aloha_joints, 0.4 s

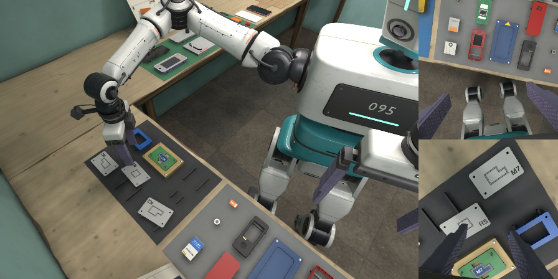R joints 23 109 -41 94 -73 73 -126, 313 -603 66, 0 0 -100, -89 -45 0, 70. L joints 121 9 -85 87 121 -100 82, 372 -17 286, 0 0 -100, 0 -100 0, 128. Torso joints 317. Base. Camera 618 -199 681, -57 -24 -78, -38 92 0
[2.115, 0.161, -1.491, 1.519, 2.106, -1.749, 1.429, 1.00, 0.401, 1.899, -0.712, 1.634, -1.274, 1.270, -2.198, 0.55, 0.317, 0.000, 0.000, 0.000]

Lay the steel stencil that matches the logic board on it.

[2.115, 0.159, -1.491, 1.515, 2.106, -1.750, 1.428, 1.00, 0.300, 1.528, -0.236, 1.213, -1.636, 1.612, -1.757, 0.55, 0.317, 0.000, 0.000, 0.000]
